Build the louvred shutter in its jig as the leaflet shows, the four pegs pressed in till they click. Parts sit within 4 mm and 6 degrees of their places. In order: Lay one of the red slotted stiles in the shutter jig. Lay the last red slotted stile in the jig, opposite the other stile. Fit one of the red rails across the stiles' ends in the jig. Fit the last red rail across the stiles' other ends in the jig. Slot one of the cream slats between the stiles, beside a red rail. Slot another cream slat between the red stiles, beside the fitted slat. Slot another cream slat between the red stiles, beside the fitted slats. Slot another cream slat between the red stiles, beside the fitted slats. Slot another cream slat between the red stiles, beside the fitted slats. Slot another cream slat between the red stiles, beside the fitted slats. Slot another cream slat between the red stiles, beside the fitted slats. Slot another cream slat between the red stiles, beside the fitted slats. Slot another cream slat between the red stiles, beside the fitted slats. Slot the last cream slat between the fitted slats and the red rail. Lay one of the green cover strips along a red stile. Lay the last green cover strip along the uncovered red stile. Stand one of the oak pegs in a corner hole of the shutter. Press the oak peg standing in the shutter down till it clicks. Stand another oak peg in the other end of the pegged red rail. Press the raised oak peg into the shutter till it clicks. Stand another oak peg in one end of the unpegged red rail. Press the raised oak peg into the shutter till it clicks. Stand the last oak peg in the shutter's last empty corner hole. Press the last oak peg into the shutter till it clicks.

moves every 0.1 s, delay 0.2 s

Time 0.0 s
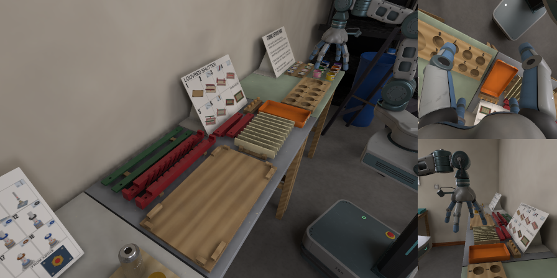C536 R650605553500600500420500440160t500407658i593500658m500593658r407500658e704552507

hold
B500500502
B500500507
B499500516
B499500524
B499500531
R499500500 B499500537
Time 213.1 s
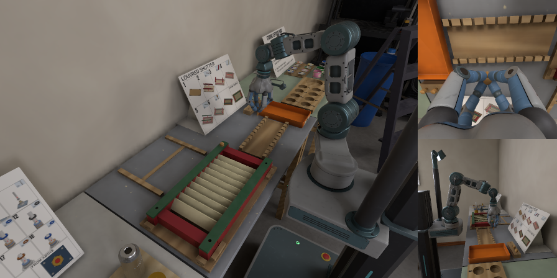C536 R561646507500600501402500482011t500485655i515500656m500515656r485500655e610554460

R499500444
R499499444
R499499445
R499499444
R499499444
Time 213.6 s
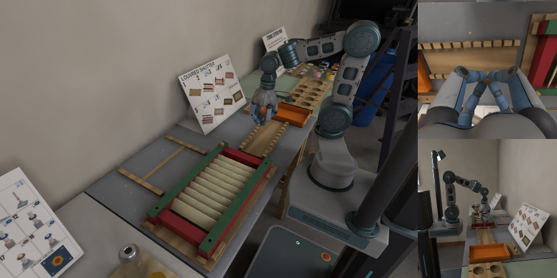C536 R559645477500600501402500482011t500485655i515500656m500515656r485500655e620552449

R499499444
R498499445
R498499447
R499501452e486498508
R500503460
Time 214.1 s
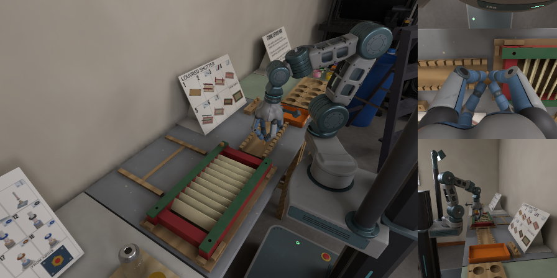C536 R558645448500600501402500482011t500485655i515500656m500515656r485500655e625553451

R500507473
R498511484
R499510492
R500506497
hold
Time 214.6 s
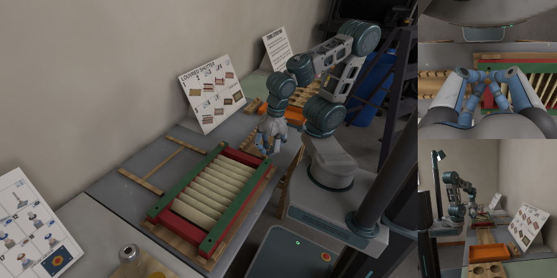C536 R557648430500600501402500482011t500485655i515500656m500515656r485500655e618552454

hold
R500501500
hold
hold
hold
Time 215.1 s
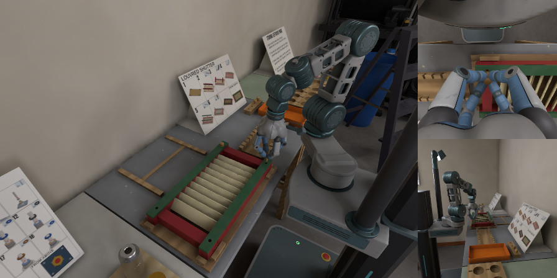C536 R557649429500600500402500482011t500485655i515500656m500515656r485500655e617552454

R500501500
R500503500
R499505501
R499506501
R500505500e498499494
R500504500
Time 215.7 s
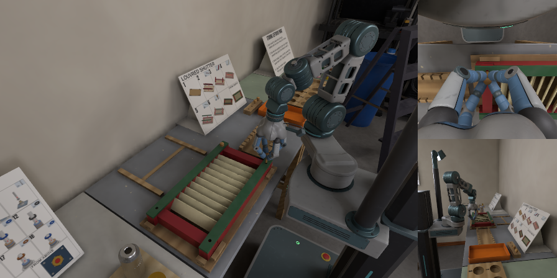C536 R557651430500600500402500482011t500485655i515500656m500515656r485500655e616552453

R501504500
R500505500
R500506500t500519488i468500477m500466475
R500506500
R500505500
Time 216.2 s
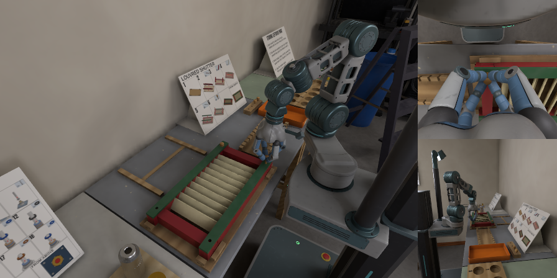C536 R557654429500600500402500481011t500485655i515500656m500515656r485500655e615552452

R500504500
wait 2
Rt500518489i469500479m500468477r530500479
Rt500509495i484500491m500483490r515500491
Rt500499500i501500500m500501500r499500500
Rt500498500i502500500m500502500r498500500
Rt500496500i504500500m500504500r496500500
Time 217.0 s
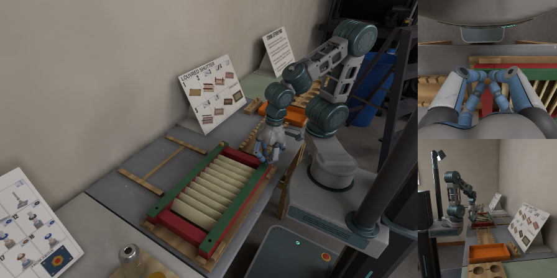C536 R557655429500600500402500482014t500484656i517500656m500517656r483500656e614552451

Rt500492500i508500500m500509500r492500500
Rt500490501i510500500m500510500r490500501
Rt500493502i507500501m500507501r493500502
Rr496500501
hold
hold
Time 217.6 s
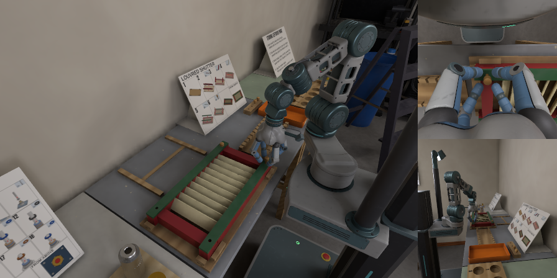C536 R557656429500600500402500482036t500473657i527500657m500527657r473500657e614552451

R500499500
hold
R500496500
R500492500t500501500m500499500
R500490500t500512500i489500500m500489500r511500500
R501491500m500489500
R500493500t500512500i489500500m500488500r511500500
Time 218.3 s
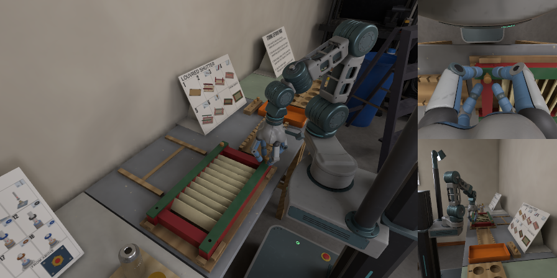C536 R557654429500600500402500482035t500473657i527500657m500527657r473500657e615552452

Ri495500500m500495500r505500500
Ri495500500m500495500r505500500
Rt500503498i495500498m500495498r505500498
R500501500t500508496i489500494m500488494r511500494
R500502500t500499500i499500500m500499500r501500500
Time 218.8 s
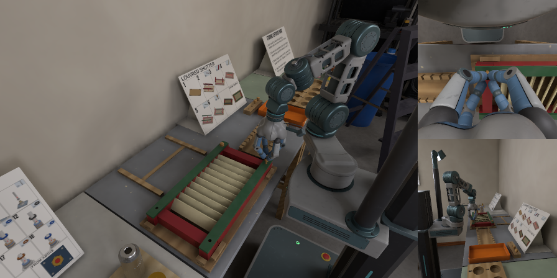C536 R557651429500600500402500482008t500487658i515500657m500515658r485500657e616552452

R500504500t500498501
R500506500
R500507500
R501508500
R501510500
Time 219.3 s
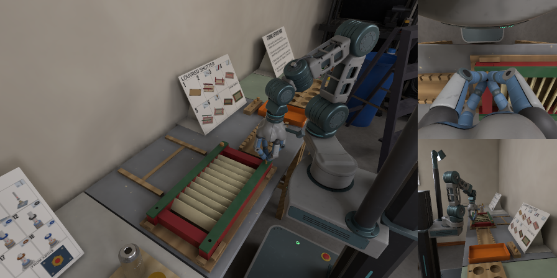C536 R557652429500600500402500482006t500488657i513500657m500512657r487500657e616552452

R501511500
R500512501i499500501r501500501
R500512501
R500510500t500500501m500501501
R500507500r501500500
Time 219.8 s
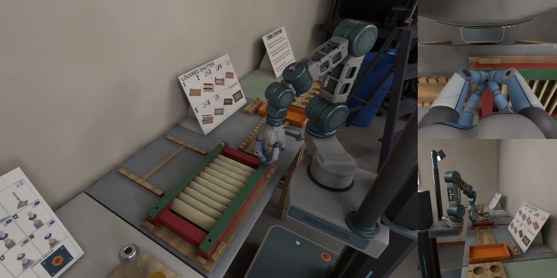C536 R557656429500600500402500482006t500487657i513500657m500512657r487500657e614552451

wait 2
R500504501
R500501503t500494500i505500500m500506501r496500500
R501496509t500485499i515500499m500516500r486500499
R501490517t500483499i516500499m500517500r485500499
R502490529t500492500m500509500r491500500e517499496
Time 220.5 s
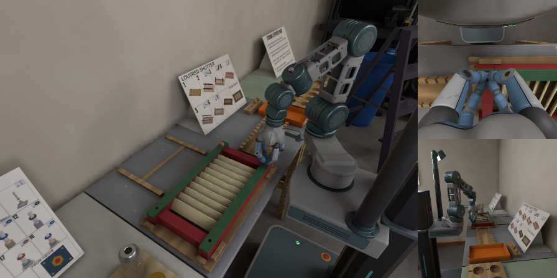C536 R557656430500600500402500481008t500486658i514500658m500514658r487500658e614552451

R502495541t500499500i503500500m500501500r497500500e516499492
R502499549t500503500i498500500
R502500552t500502500
R502500553
R503499554
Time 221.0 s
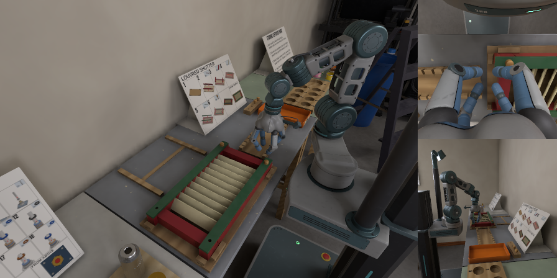C536 R558653447500600499402500481034t500474657i527500657m500526658r474500657e621552449

R502500554
R502500554
R502500554
R502500554
R501500554
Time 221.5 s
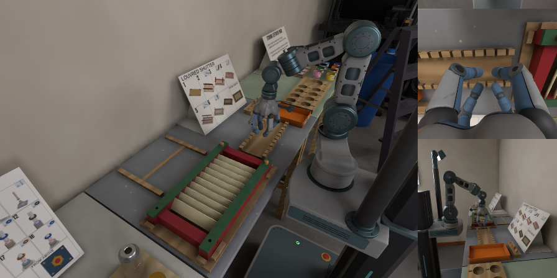C536 R561653476500600499402500481032t500475657i526500657m500526658r474500657e618552450

R501500554
R502500554
R502500554
R501499553
R501499553
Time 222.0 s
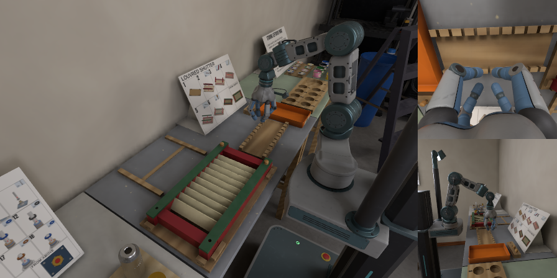C536 R564653504500600499402500481032t500475657i526500657m500526658r474500657e610554461

R501500554
R500500554
R500500554
R500500553e488523533
R501500552e489525533
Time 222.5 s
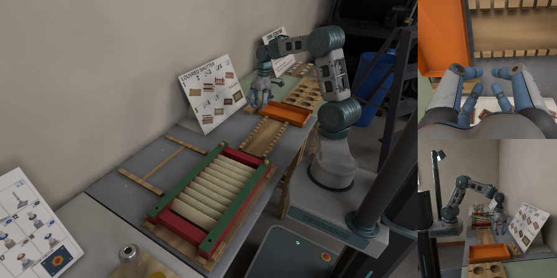C536 R567653533500600499402500482032t500475657i526500657m500526658r474500657e603561477

R501501550e488527533
R499504543
R498508534
R498512522
R498515512
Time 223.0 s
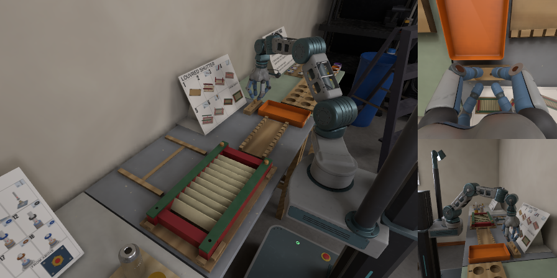C536 R569653560500600499402500482032t500475657i526500657m500526658r474500657e598575496

R498512505
R498507501
hold
hold
hold
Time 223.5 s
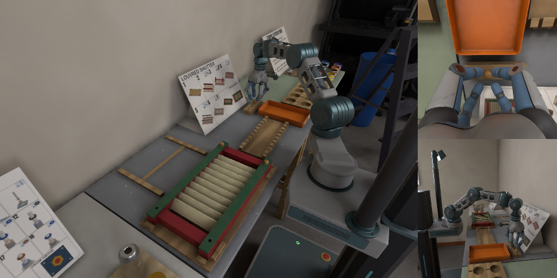C536 R569659567500600499402500482032t500475657i526500657m500526658r474500657e595581501

R500502499
R500505499
R500509499
R500511499
R500509500
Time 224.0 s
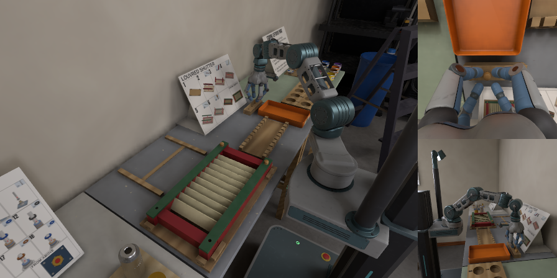C536 R569661566500600500402500482032t500475657i526500657m500526658r474500657e595581501

R500505500
R500503500
hold
hold
Rt500506500i495500500m500493500r506500500
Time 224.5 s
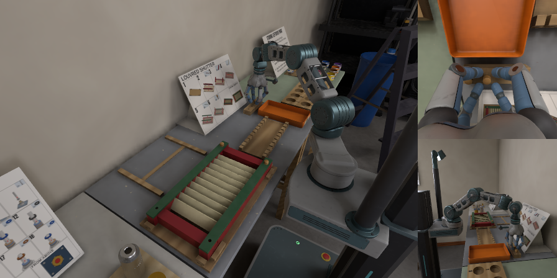C536 R569664566500600500402500482032t500475657i526500657m500526658r474500657e595582501

Rt500512500i489500500m500487500r512500500
Rt500511500i488500500r512500500
Rt500506497i491500496m500490495r510500496
Rt500513491i480500488m500478486r520500487
Rt500521486i470500479m500467476r531500477
R500499500t500518489i474500483m500471480r528500481
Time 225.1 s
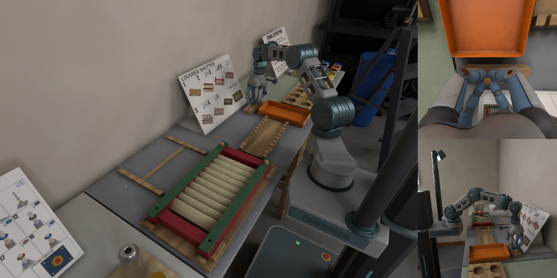C536 R569664566500600500402500482014t500484658i516500658m500517659r483500658e595582501

R500497500t500514492i479500487m500475484r523500486
R500492500
R500482499
R499472498
R498467495
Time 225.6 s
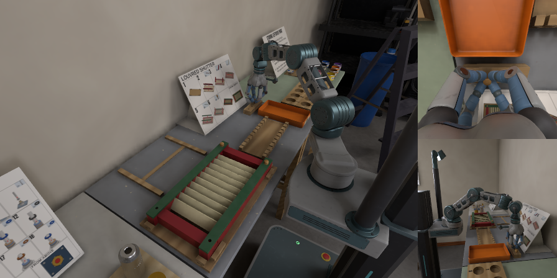C536 R569663566500600500402500482012t500485656i515500656m500516657r484500656e595581501

R497468488t500516491i477500485m500473483r525500484
R494477476t500518490i473500483m500470480r529500481
R491487465t500514492i479500487m500475484r524500485
R488494456e508478471
R487498451t500517490i475500484m500472481r527500482
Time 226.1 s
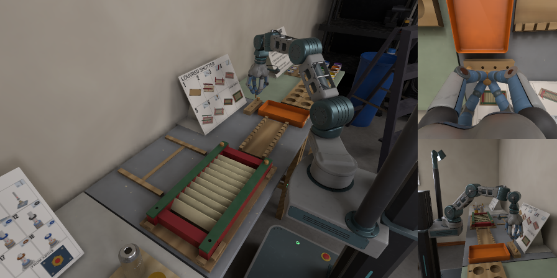C536 R567648561500600500402500482011t500485656i515500656m500515657r484500656e596574495

R487499448t500519489i472500481m500468478r530500479
R486499448t500521487i469500478m500465475r533500476
R486499448
R486499448
R486500448
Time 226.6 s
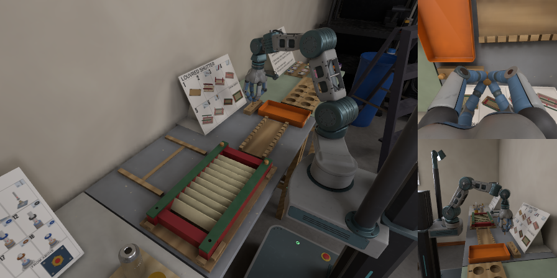C536 R559646535500600501402500482011t500485656i515500656m500515657r484500656e599562478

R486500448
R486499448
R486499447
R485499448
R485500448
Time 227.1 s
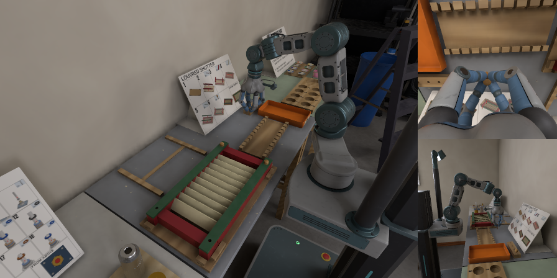C536 R551646508500600501402500482011t500485655i514500656m500515657r484500656e602555463

R486500448
R486499448
R486499448
R486499448
R486499448
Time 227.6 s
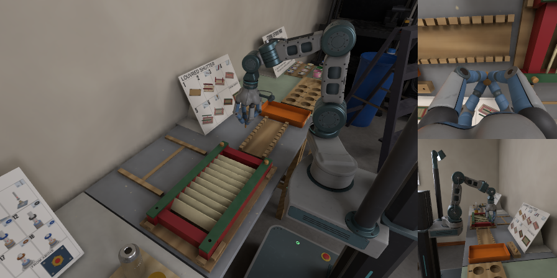C536 R542646480500600501402500482011t500485655i514500656m500515657r484500656e604552454

R486500448
R486500448
R486500449
R487499449t500520488m499465474
R486499448
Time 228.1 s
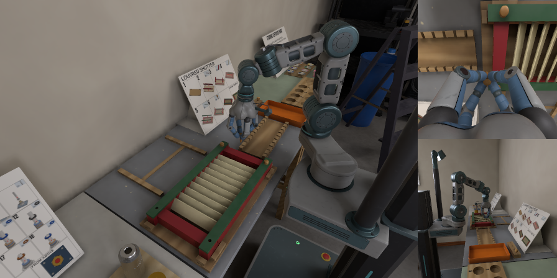C536 R533646452500600501402500482011t500485655i514500656m500515657r484500656e600552450

R486499448
R486500448
R486500448
R486499448
R486499448
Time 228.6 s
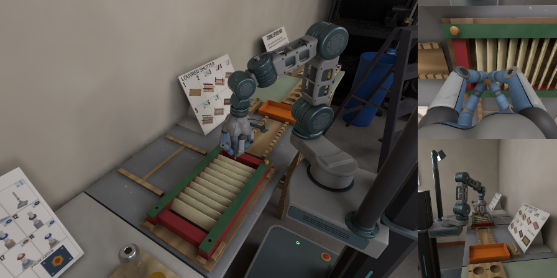C536 R525645425500600501402500482011t500485655i514500656m500515657r484500656e588552445

R487499448m499465474
R487500448m499465474
R486500449m499465474
R486499449m499465474
R487499448m499465474
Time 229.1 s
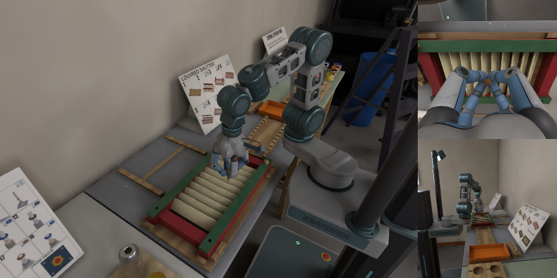C536 R517645397500600501402500482011t500485655i514500656m500515657r484500656e573554434

R487500448m499465474
R486500449m498465474
R486499450m498465474r534500475
R487500451m498465474e480524468
R489502457m498465474e483524471
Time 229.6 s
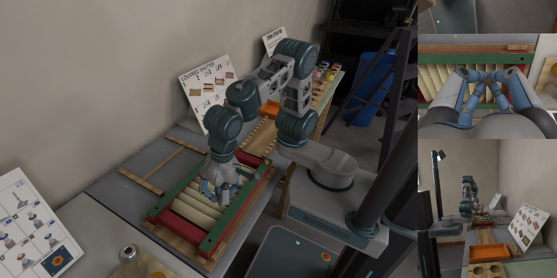C536 R508645370501600501402501482011t500485655i514500656m500515657r484500656e558558417

R492504466m498465474e486516474
R494508476t500518490i472500481m498468477r531500478e491509483
R497512486t500519489i471500480m498466475r532500477
R499509496t500517491i474500483m498469479r529500480
R499506499t499516491i476500484m498471480r528500481
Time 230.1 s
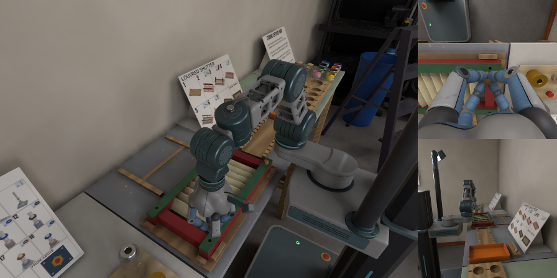C536 R502647349500600501402501482011t500485656i515500656m500515657r484500656e548567402

Rt499513493i479500487m498474483r524500484
Rm498474483
R501500501m498474483
Rm498474483
R500500500m498474483
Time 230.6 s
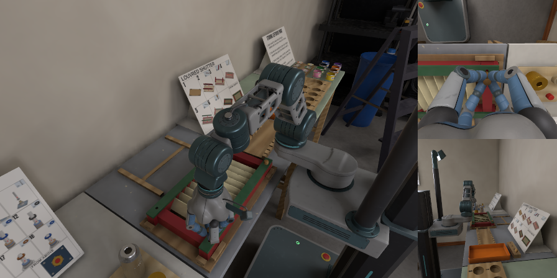C536 R501650348500600500402500482012t500485656i515500656m500515657r484500656e548568401

Rm498474483
R500500500m498474483
R500502500m498474483
R500505499m498474483
R500506499t499513493m498474483
R500506500t499513493m498474483
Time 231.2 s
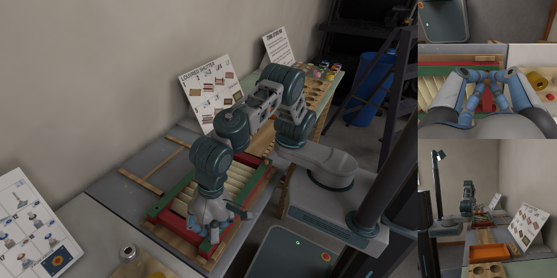C536 R501650348500600500402500482012t500485656i515500656m500515657r484500656e548568401

R500505500t499513493m497474483
R500504500t499513493m497474483
R500504500t499513493m497474483
R500505500m497474483
R500506500m497474483
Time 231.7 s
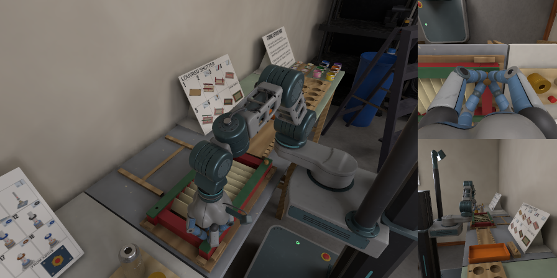C536 R501653348500600500402500482012t500485656i515500656m500515657r484500656e547569400

R500506500m497474483
R501504500t499514493i478499487m497473482r526499484
Rt499516491i475499484m497470479r529499481
Rt499519490i471499481m497467476r532499478
Rt499520488i470499478m497465473r534499475
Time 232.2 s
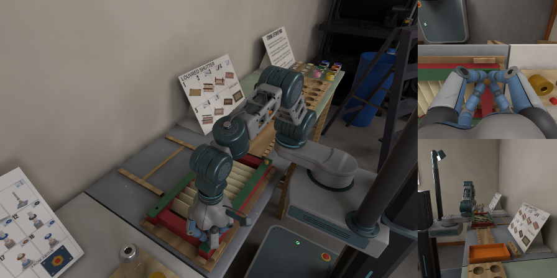C536 R501655348500600500402500482011t500485656i515500656m500515657r484500656e547569400

R500500500i470499479m497465474
Ri470499479m497465474
Ri470499479m497465474
Ri470499479m497465474
Ri470499479m497465474
Rt500510495i484500491m498481489r519500490
R500501500t500501500i501500500m500501500r501500500
Rt500498500i502500500m500502500r498500500
R500502500t500496500i504500500m500504500r496500500
Rt500491500i508500500m500508500r492500500
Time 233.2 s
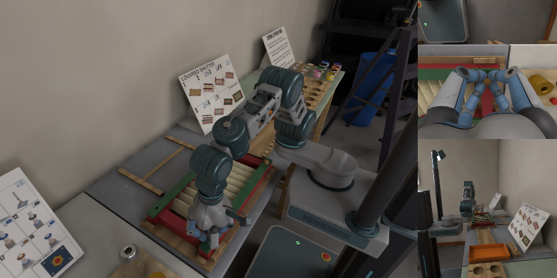C536 R501655348500600500402500482014t500484656i516500656m500517657r483500657e547569400

Rt500490501i509500501m500510500r490500500
Rt500494501m500507500r494500500
Ri504500501r497500501
hold
hold
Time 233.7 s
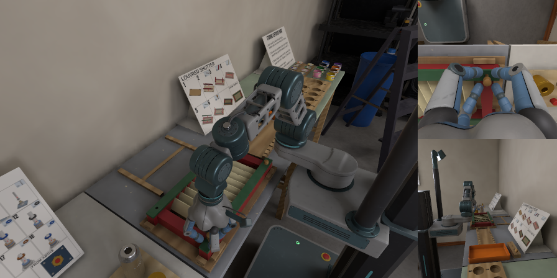C536 R501656348500600500402500482034t500474657i526500657m500527657r473500657e547570400

R500499501t500499500
hold
R500497500
R501492500
R501489501t500511501i489500501m500489501r512500500
R500490501
R500493500t500512500i488500500m500488500r513500500
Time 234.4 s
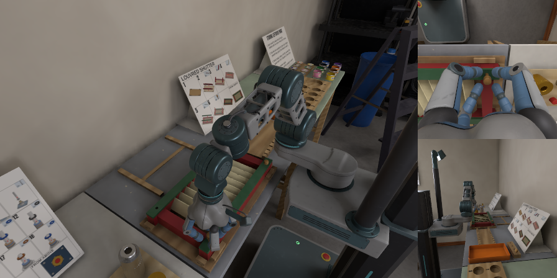C536 R501654348500600500402500482035t500473657i526500657m500527657r473500658e547569400

Rt500505498i493500497m500494497r506500497
R500499500t500512494i482500491m500483491r518500491
Rt500504498i494500497m500494497r506500497
R500501500t500510495i485500492m500485492r515500492
Rt500517490i475500483m500475484r525500483
